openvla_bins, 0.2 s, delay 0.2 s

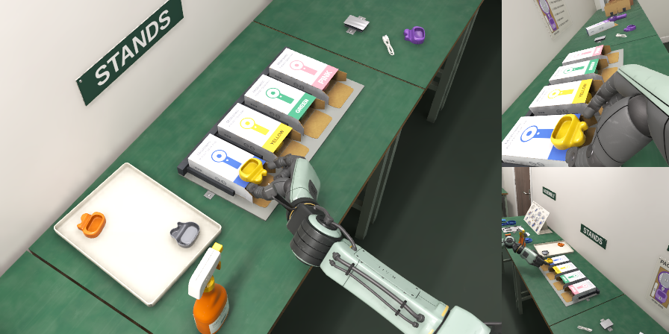R 28 19 1164, -63 -4 77, 60 -65 46, 32, tips 20 20 149, 19 91 150, 8 53 89, -13 48 80. Base. Camera 1008, -3 -60 -80

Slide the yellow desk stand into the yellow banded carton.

128 130 130 129 126 129 66 128 126 128 127 130 128 127 128 129 128 128 129 128 128 128
